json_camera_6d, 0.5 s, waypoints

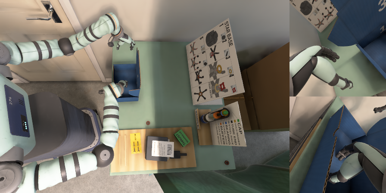R -132 -39 951, 3 41 91, 32 -87 38, 49, tips 13 8 105, 17 69 104, 4 70 105. L -115 -277 895, -27 30 91, -94 11 -32, 65, tips 13 0 105, 18 -78 105, 4 -79 106. Base. Camera 930, 7 -27 -96
{"right": {"position": [-0.132, -0.039, 0.951], "rotation": [-0.946, -0.281, 0.162, 0.322, -0.868, 0.378], "gripper": 0.049, "thumb": [0.013, 0.008, 0.105], "index": [0.017, 0.069, 0.104], "middle": [0.004, 0.070, 0.105]}, "left": {"position": [-0.115, -0.277, 0.895], "rotation": [0.192, 0.947, -0.257, -0.943, 0.105, -0.317], "gripper": 0.065, "thumb": [0.013, 0.000, 0.105], "index": [0.018, -0.078, 0.105], "middle": [0.004, -0.079, 0.106]}, "base": [0.000, 0.000, 0.000]}

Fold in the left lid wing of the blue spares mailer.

{"right": {"position": [-0.133, -0.034, 0.958], "rotation": [-0.946, -0.280, 0.162, 0.322, -0.858, 0.400], "gripper": 0.051, "thumb": [0.013, 0.008, 0.105], "index": [0.019, 0.072, 0.106], "middle": [0.004, 0.071, 0.105]}, "left": {"position": [-0.059, -0.266, 0.894], "rotation": [0.209, 0.944, -0.255, -0.939, 0.121, -0.321], "gripper": 0.066, "thumb": [0.013, 0.000, 0.105], "index": [0.018, -0.079, 0.106], "middle": [0.003, -0.079, 0.106]}, "base": [0.000, 0.000, 0.000]}
